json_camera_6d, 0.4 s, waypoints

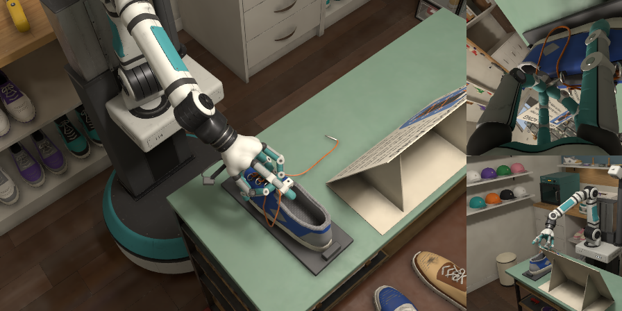R 96 69 1141, 71 64 29, 55 -76 35, 3, tips 0 -8 133, 100 -33 140, 7 9 134, -6 6 133, -94 -31 143. Base. Camera 1114, -8 -58 -81
{"arm": {"position": [0.096, 0.069, 1.141], "rotation": [-0.446, 0.094, 0.890, 0.547, -0.759, 0.354], "gripper": 0.003, "thumb": [0.000, -0.008, 0.133], "index": [0.100, -0.033, 0.140], "middle": [0.007, 0.009, 0.134], "ring": [-0.006, 0.006, 0.133], "little": [-0.094, -0.031, 0.143]}, "base": [0.000, 0.000, 0.000]}

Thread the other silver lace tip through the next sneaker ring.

{"arm": {"position": [0.091, 0.073, 1.152], "rotation": [-0.455, -0.021, 0.890, 0.528, -0.812, 0.251], "gripper": 0.000, "thumb": [0.000, -0.004, 0.130], "index": [0.102, -0.033, 0.138], "middle": [0.003, 0.004, 0.131], "ring": [-0.003, 0.004, 0.130], "little": [-0.093, -0.031, 0.143]}, "base": [0.000, 0.000, 0.000]}
